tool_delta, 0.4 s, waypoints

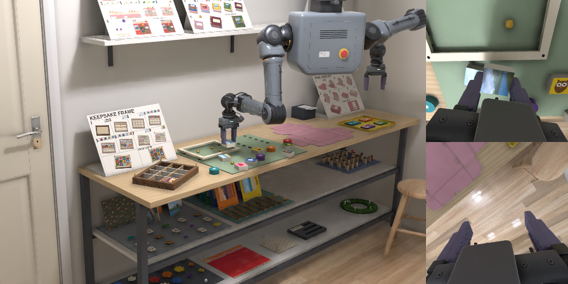R 911 604 3158, 0 100 0, 96 0 28, 94. L 88 816 2793, 1 100 1, 86 -1 51, 49. Base. Camera 908, 0 28 96, 100 -1 0

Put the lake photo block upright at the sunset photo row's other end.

R500500500 L500418499501500438490
